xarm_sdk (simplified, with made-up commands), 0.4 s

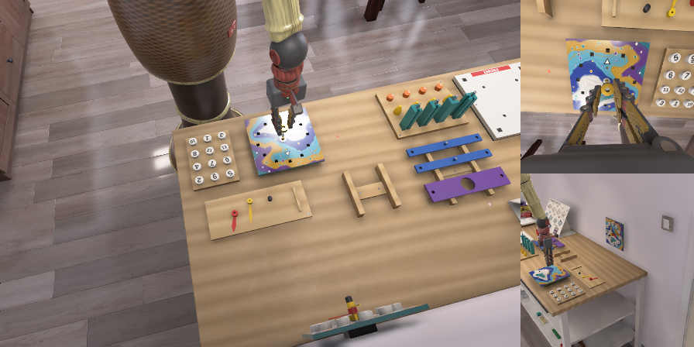R 476 -277 114, 0 0 -100, -78 -62 0, 25. Base. Camera 617 -806 884, -18 41 -89, 94 34 -3
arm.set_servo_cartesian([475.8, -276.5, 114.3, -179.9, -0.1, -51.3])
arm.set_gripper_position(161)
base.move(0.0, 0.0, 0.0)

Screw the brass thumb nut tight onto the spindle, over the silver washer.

arm.set_servo_cartesian([474.8, -272.2, 99.1, -179.9, 0.0, -48.8])
arm.set_gripper_position(101)
base.move(-0.1, -0.1, 0.0)
